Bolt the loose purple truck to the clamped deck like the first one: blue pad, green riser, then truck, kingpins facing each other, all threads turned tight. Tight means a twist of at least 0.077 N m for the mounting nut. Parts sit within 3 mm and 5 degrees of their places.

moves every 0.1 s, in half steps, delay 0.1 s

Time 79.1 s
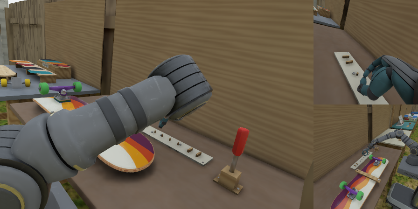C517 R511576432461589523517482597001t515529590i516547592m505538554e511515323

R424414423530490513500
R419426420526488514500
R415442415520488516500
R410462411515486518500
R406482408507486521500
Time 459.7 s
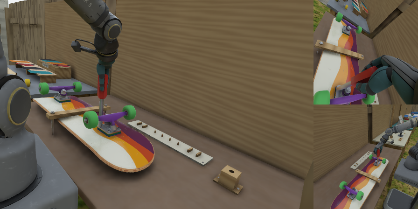C517 R457538406500600500487500599023t512523604i518558605m504559605e439469310

R500498500500566500500t503524491i499483495m500491497
R501498502500566500500t505524491i499482494m500491497
R503498501500548500500t507526489i499480493m501491497
Rt510526489i499482493
R502498499501510502500t512525490i499484494
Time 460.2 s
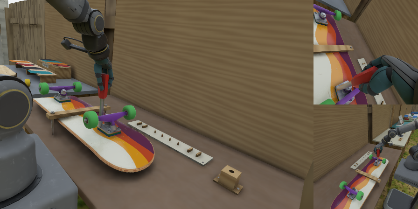C517 R457538406500600500528500596019t506525603i519556605m503557604e430469308

R502498499t513523491i498485495m500492498
Rt513522492i498486496m500493498
R503498501500502500500t513520493i497487496
Rt513518494i497488496m500494498
Rt513517494m500495498
Rt514516495i498489497
R504500499t507508498i499495498m500498499
R504502499500500500500t499500500i501500500m500500501
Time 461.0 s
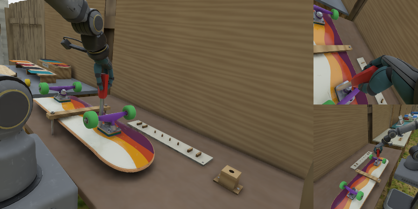C517 R457538406500600500530500595020t508524604i519557605m503557605e430469308

R502504499500496500500t499500500i500501500m500501500
R502504499500488500500t500499500i500501500m500502500
R502502499498464501500t501499500i500502500m500503500
R502502499498430501500t501498500i500502500m500504500
R503500501500412500500t503490500i499507500m500508500
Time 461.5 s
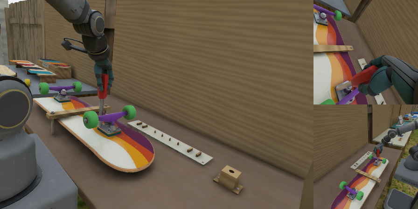C517 R457538406500600500523500597024t507522604i519559605m503559605e431469308

R503500501502430499500t504492500i499506500m500505500
Ri499503500
Rt503498500
Rt502499501
hold
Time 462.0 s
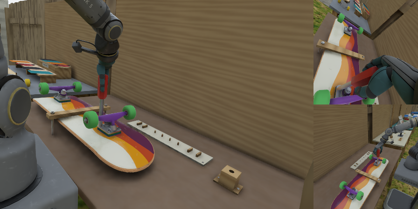C517 R457538406500600500481500598039t511514604i518565605m503565605e439469310

Ri500498500m500498500
Rt501508500i501497500m500497501
Rt501508500i501497501m500497501
Rt501508500i500497501m500497501
Rt501508500i500497501m500497501
Rt501508500i500497501m500496501
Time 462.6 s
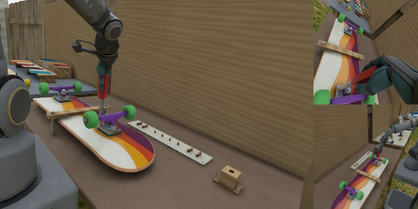C517 R457538406500600500482500598029t513520605i519562606m503562606e439469310

Rt501508499i500496500m500496500
Rt501510498i499494499m500495500
Rt501511498i499493499
Rt500511498
Rt500512498m500495499
Rt499512498
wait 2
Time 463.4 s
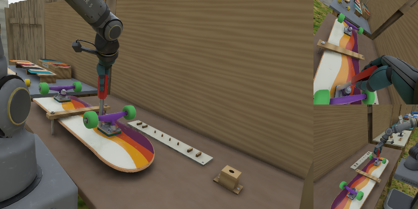C517 R457538406500600500482500598023t513525606i518560607m503560608e439469310

hold
R503488501
R502474499
R503450501
R504432499500498500500
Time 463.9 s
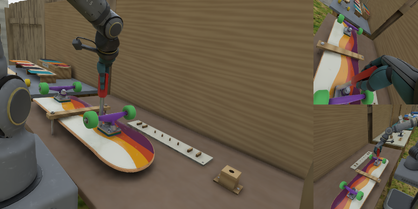C517 R457536406500600500482500598023t512525606i518560607m503560608e439469310

R517420500500486500500
R533424497501472502500
R552446497499450503500
R563470497499436503500
R561488498500426500500
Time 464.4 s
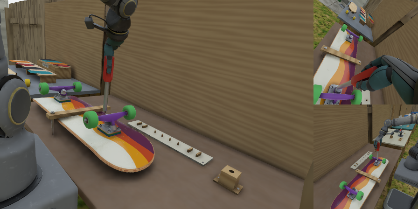C517 R463522405500600499463500593023t512525606i518560607m503560608e440469311

R552494499502422499500
R542496498502420499500
R535498498502420499500
R529500498501422502500
R523502498501428502500e511534606
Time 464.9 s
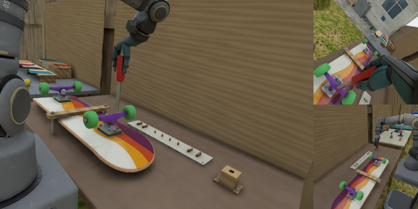C517 R473521405500600500419500559023t512525606i518560607m503560608e437469338

R514502497501438502500
R508500497501452502500
R504500499500472500500
hold
hold
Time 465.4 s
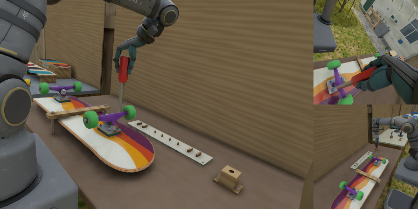C517 R475521405499600500403499525023t512525606i518560607m503560608e440474353

R501498497
hold
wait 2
R499520498502502499500
R499542498503504497500
R499564498
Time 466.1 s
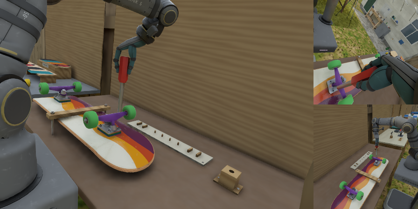C517 R475522405500600500403500525023t512525606i518560607m503560608e440474353

R499570498501504497500
R501562497
R501546497
R502526499
hold
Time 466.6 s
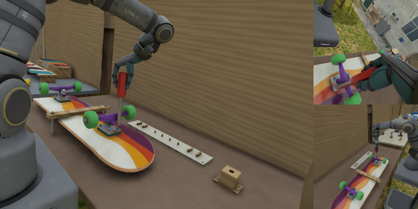C517 R475535404501600501404501527023t512525606i518560607m503560608e439474353

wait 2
R502500499
hold
R502502499
R502502499
R502504499501506502500
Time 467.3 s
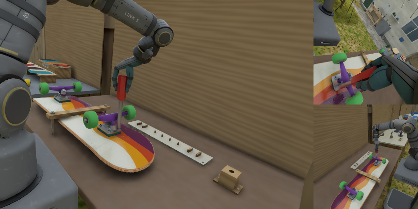C517 R475537404501600501404501527023t512525606i518560607m503560608e439475354

R502506499501514502500
R501506497500522500500e490494491
R501506497500526500500
R502506499500528500500
R502508499500526500500
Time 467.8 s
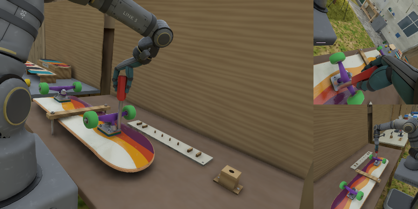C517 R475537404501600501407501537023t511525606i518560607m503560608e438474352

R502508499500518500500
R500506500500510500500
hold
hold
hold
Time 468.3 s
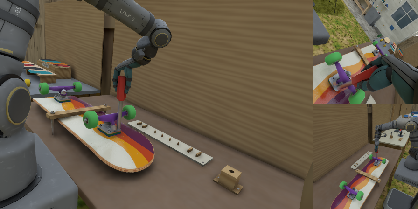C517 R475537404501600502412500548022t510525606i519560607m503560608e437472349

R502504499500516500500
R502504499500530500500
R502504499500542500500
R501504497498546501500
R502504499498548501500
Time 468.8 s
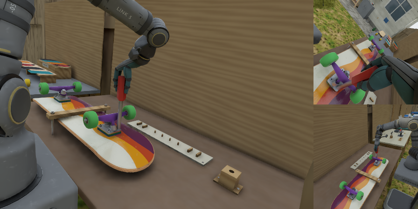C517 R475537404501600502422500562022t510525606i519560607m503560608e437471345

R502504499500546500500
R502500499500532500500
hold
hold
hold
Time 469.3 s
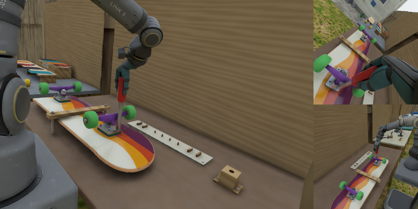C517 R475538404501600500439500579022t511525606i519560607m503560608e437468335

hold
R500500500t500502499i499495499m500496499
R498500501t500501500i500498500m500499500
Rt501500500i500501500m500501500
R498500501500496500500t501500500i500502500m500502500
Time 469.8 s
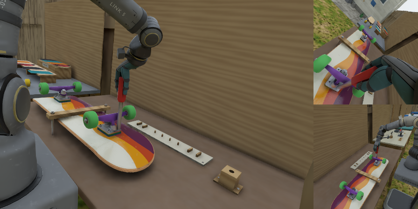C517 R475538404502600501439501579024t511523606i518560607m502560608e437468335

R500500500500478500500t500499500i500503500m500503500
R501500502500462500500t500498500i500503500m500503500
R501500502500464500500t500494499i500504499m500504499
Rt501491499i499506499m501506498
Rt501491499i499504499m501505498
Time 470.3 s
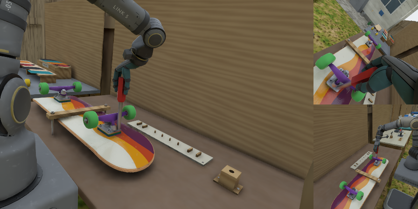C517 R474538405502600501426501567033t511519606i519565607m502565607e437469341

Rt501495499i499500499m501501499
Ri500498499m500498499
hold
Rt501508500i500495500m500494500
R504500499501502502500t500511500i500490500m500490500
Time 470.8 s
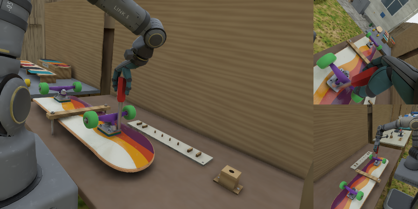C517 R474538404502600501425501566040t512513605i518565605m503566605e437470342

R504500499501504502500t501504500i500497500m500499500
R504500499499504503500t501513497i500491498m500495498
R503498501499504503500t502523492i499485495m500492497
R503496501499504503500t503528489i499480494m500489497
R503494501499510503500
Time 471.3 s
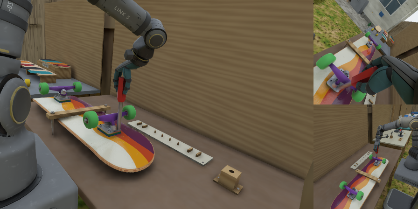C517 R474538404500600500427500568022t513524604i517558605m503559605e437470342

R502494499500516500500
R502496499500530500500m501491497
R501498497500546500500i500481493
R501498497500562500500
R501498497500568500500
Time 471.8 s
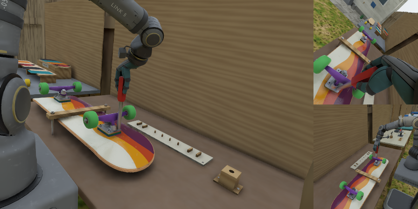C517 R475538404500600500442500581022t512524604i518557605m503558605e437468336

R502498499500558500500t504525490i499483494e529502405
R503496501502536499500
Rt506524491i498484495m500492497
Rt507523491i498485495
Rt507522492
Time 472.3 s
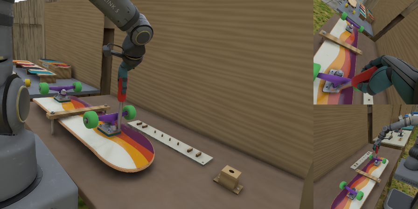C517 R475538404500600500470500595021t510524604i519557605m503558605e442468320

hold
R502498499500502500500
R502498499500514500500
R502498499500528500500
R502498499500540500500t508522492m501493498
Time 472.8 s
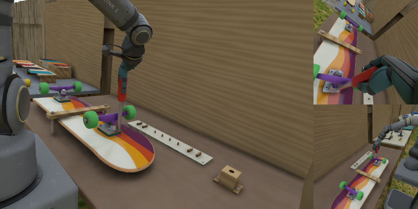C517 R475538404500600500473500596021t510524604i518557605m503558605e442468319

R503496501500542500500
R501496502500530500500
hold
hold
Rt508521492
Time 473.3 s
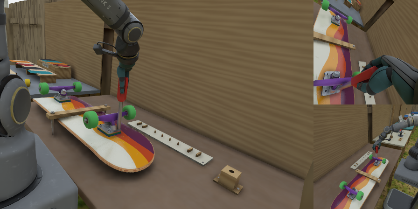C517 R474538404500600500495500600021t511524604i518557605m503558605e441468314

Ri498485495
hold
hold
hold
R502498499500516500500
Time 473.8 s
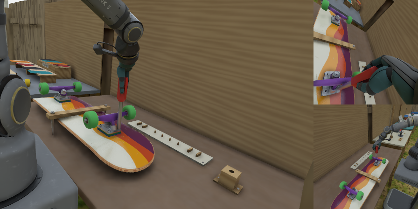C517 R474538404500600500494500600021t512523604i518557605m503558605e441468314

R502498499500532500500t508522491
R502498499500542500500
R502498499502544499500
R502498499502532499500t508523491i499484495m500493497
Rt508524491i499483495m500492497
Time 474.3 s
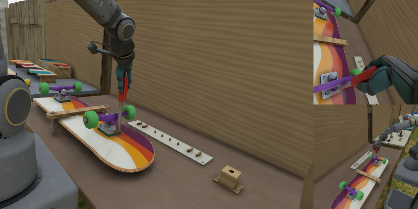C517 R475538404500600500517500599021t512523604i518557605m503557605e438468312

Rt508525490i499483494
hold
Rt508524491m501494498
hold
R503498501500510500500
R503498501498524501500t508523492i499484495
R502498499498536501500
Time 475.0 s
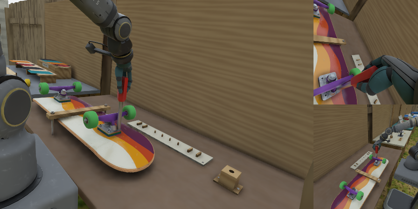C517 R475538404500600501524499597021t512523604i518557605m503557605e437468311

R502498499500544500500
R502498499500538500500t510522492i499485495
Rt511521492
R503498501500512500500t511520493i499486496m500495498
hold
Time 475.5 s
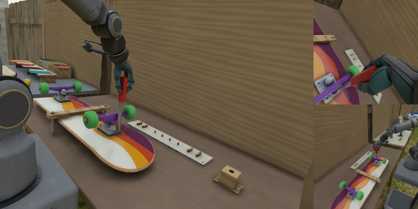C517 R474538404500600500546500589020t510524604i519557605m503556604e432468312

hold
hold
R502498499500516500500t511519494
R502498499500530500500m501496499
R502498499500530500500i497486495
hold
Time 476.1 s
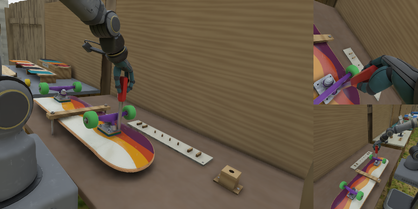C517 R474538404501600500552500585020t511524604i519557605m503556604e431468313

Rt512518494
Ri498487496m500497499
hold
Rt512519493
R502498499500510500500
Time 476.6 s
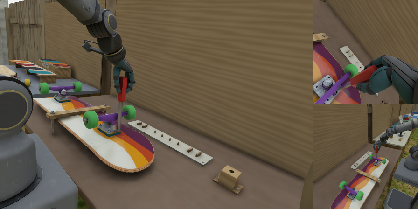C517 R474538404500600500559500581021t511523604i518557605m503556604e430468313

R502498499500522500500
R502498499500528500500t512521492i499485495
hold
hold
hold
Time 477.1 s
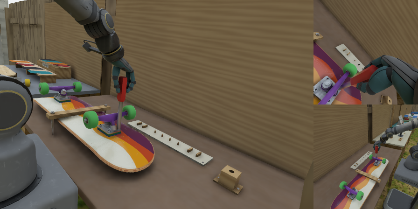C517 R474538404501600500567500574020t512524604i518558605m503556604e429468314

hold
R503498501501512502500
R503498501501520502500
R503498501500520500500
hold
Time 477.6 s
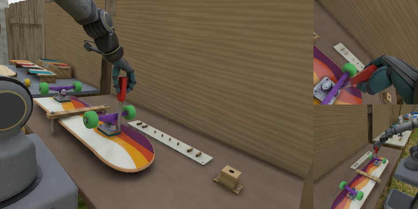C517 R474538404500600500572500569020t512524604i518558605m503556604e428468315

R502498499
hold
hold
R502498499500514500500
R502498499500522500500
R502498499500522500500
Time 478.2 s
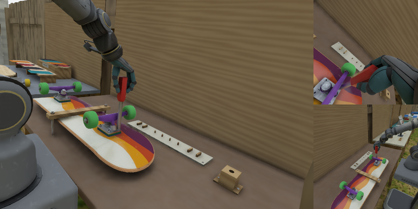C517 R474538404500600500575500566020t512524604i518558605m503556604e428468316

hold
hold
hold
hold
R503498501500512500500
R503498501500520500500
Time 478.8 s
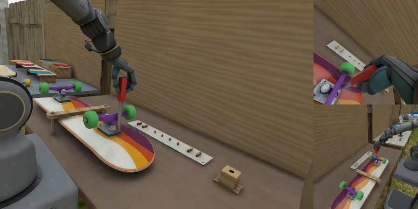C517 R474538404501600500580499560020t512524604i518558605m503556604e427468317

R503498501500520500500
hold
hold
hold
hold
